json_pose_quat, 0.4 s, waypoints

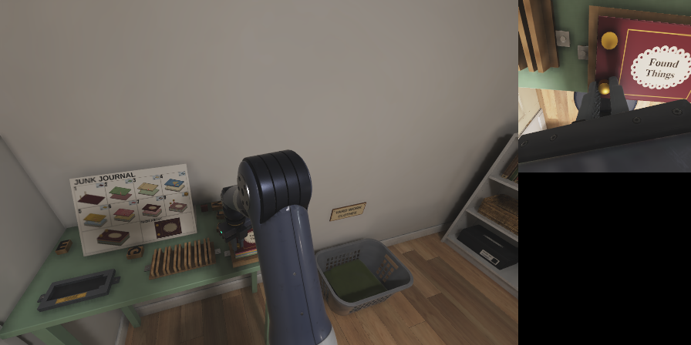R 516 -6 74, 1 0 -100, 26 -96 0, 16. Base. Camera 24 119 696, 78 -33 -53, -39 -92 0
{"arm": {"position": [0.516, -0.006, 0.074], "rotation": [0.001, -0.991, -0.133, -0.003], "gripper": 0.016}, "base": [0.000, 0.000, 0.000]}

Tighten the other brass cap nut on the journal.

{"arm": {"position": [0.515, -0.006, 0.073], "rotation": [0.001, -0.990, -0.139, -0.003], "gripper": 0.030}, "base": [0.000, -0.001, 0.000]}
